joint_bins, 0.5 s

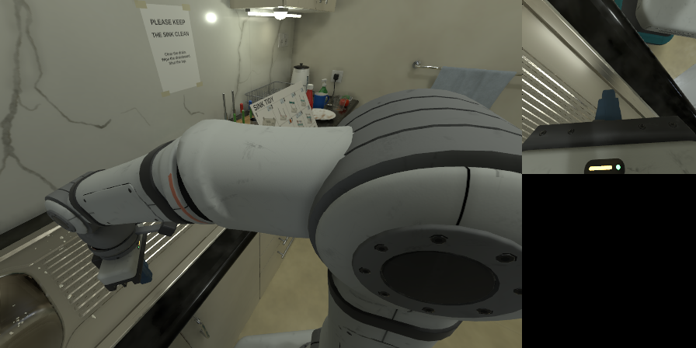R joints -65 3 113 -1 64 -38, 234 371 937, 1 0 -100, -97 -23 -1, 0. Torso joints 320. Base. Camera 10 143 1365, 79 -6 -60, -8 -100 0

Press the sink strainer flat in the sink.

82 178 64 127 142 113 0 128 128 128 128
